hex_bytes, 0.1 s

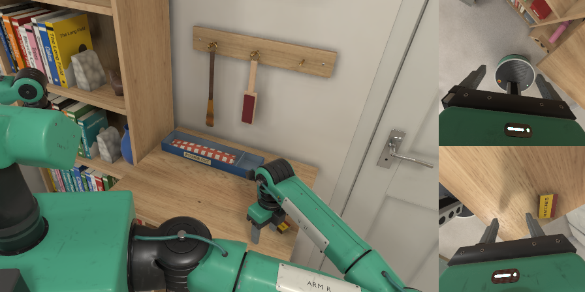R 158 705 572, 1 100 0, 77 -1 64, 60. L -459 581 742, 0 100 0, 100 0 9, 110. Base. Camera 744, 3 59 81, 100 -5 0

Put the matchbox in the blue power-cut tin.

81C89378C8037FB83974C7FB7FE7FD800800800000800800800
